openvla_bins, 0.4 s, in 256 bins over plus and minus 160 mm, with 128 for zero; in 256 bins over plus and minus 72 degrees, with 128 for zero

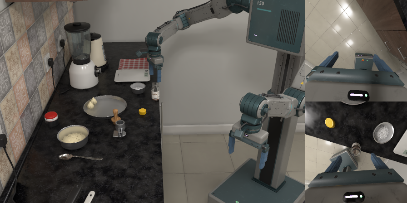R 13 -137 1883, 2 87 50, -39 -45 80, 91. L 325 194 1213, 2 87 50, -71 -34 62, 110. Camera 961, -2 -87 -50

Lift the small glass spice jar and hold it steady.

129 150 141 128 128 128 128 128 128 128 128 128 128 255
